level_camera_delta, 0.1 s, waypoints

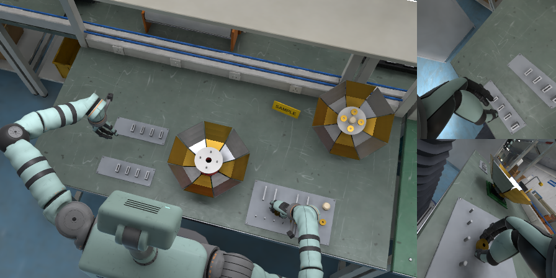R 245 1696 447, 0 100 0, -71 0 71, 18, tips 13 24 104, 20 54 105, 6 56 105. L -383 1501 698, 57 80 -17, 81 -59 -7, 16, tips 13 -25 105, 20 -54 105, 6 -54 106. Base. Camera 1718, -1 91 41, 100 1 0

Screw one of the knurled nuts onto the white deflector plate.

R500464500500500500485t501510497i499496499m500495498 L499500501500500500501t499500500i500501500m500500500 B500501501
